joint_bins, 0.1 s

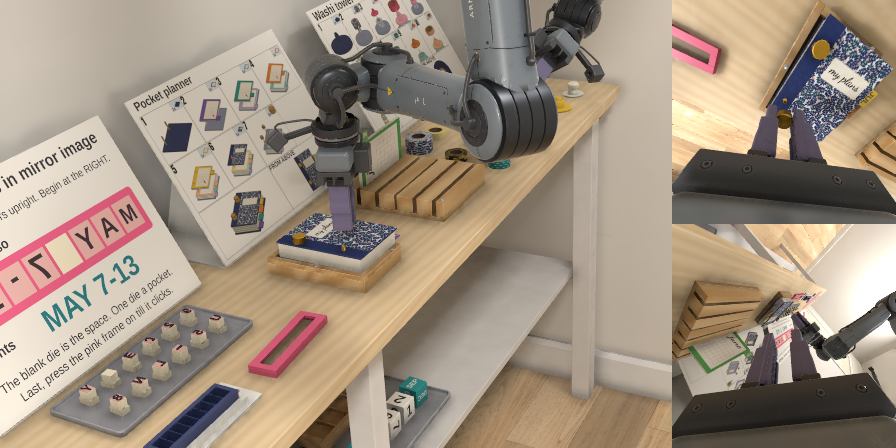R joints 8 80 -91 115 9 29 49, 143 -203 171, 18 90 -41, -77 39 50, 20. L joints -17 16 -30 114 73 -95 159, 269 219 105, 0 0 -100, 32 -95 0, 20. Torso joints 691. Base. Camera -454 1442 770, 47 -77 -43, -87 -48 -9

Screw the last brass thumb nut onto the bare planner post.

128 128 128 128 128 128 128 54 129 122 133 123 127 131 122 1 128 128 128 128
